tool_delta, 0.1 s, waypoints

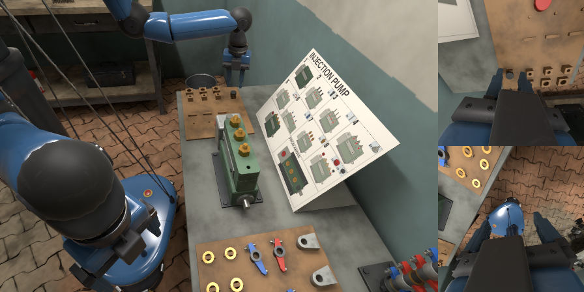R -136 409 123, 0 100 0, -56 0 -83, 94. L 74 488 769, 0 100 0, -99 0 13, 35. Base. Camera 590, 2 74 67, 100 -3 0

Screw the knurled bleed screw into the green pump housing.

R500500499499500500500 L462503516499499477500 B500500500
